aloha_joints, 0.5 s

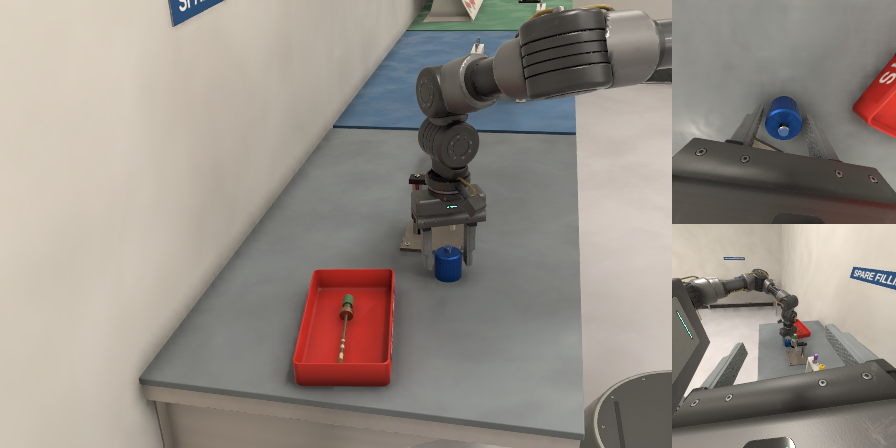R joints 66 71 -32 137 -33 23 -87, 396 -175 443, 21 97 -15, 96 -17 24, 110. L joints 97 39 -118 95 -66 3 75, 537 323 32, 0 0 -100, 94 34 0, 56. Torso joints 721. Camera 437 1433 662, 22 -87 -45, -97 -22 -6
[1.690, 0.673, -2.051, 1.655, -1.160, 0.057, 1.316, 0.51, 1.152, 1.234, -0.553, 2.386, -0.575, 0.402, -1.522, 1.00, 0.721]

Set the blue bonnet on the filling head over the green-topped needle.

[1.679, 0.662, -2.083, 1.646, -1.121, 0.050, 1.319, 0.15, 1.148, 1.235, -0.553, 2.386, -0.573, 0.401, -1.525, 1.00, 0.721]
